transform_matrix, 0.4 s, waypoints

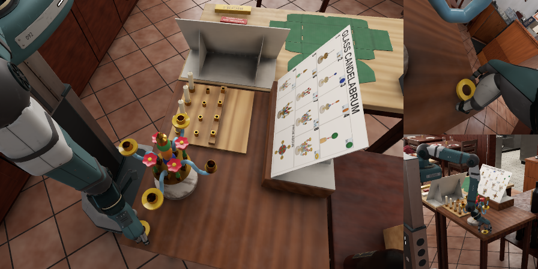R 375 -302 15, 0 0 -100, 70 -71 0, 47, tips 15 4 125, 15 89 126, 6 43 74. Base. Camera 624 -380 799, -15 50 -86, 98 21 -5
matrix: 0.715 0.699 -0.001 0.375 0.699 -0.715 -0.002 -0.302 -0.002 0.001 -1.000 0.015; gripper: 0.047; thumb: 0.015 0.004 0.125; index: 0.015 0.089 0.126; middle: 0.006 0.043 0.074
base: 0.000 0.000 0.000

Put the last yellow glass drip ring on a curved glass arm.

matrix: 0.714 0.700 0.001 0.374 0.700 -0.714 -0.001 -0.302 0.000 0.002 -1.000 0.015; gripper: 0.032; thumb: 0.015 0.013 0.125; index: 0.015 0.076 0.126; middle: 0.006 0.043 0.073
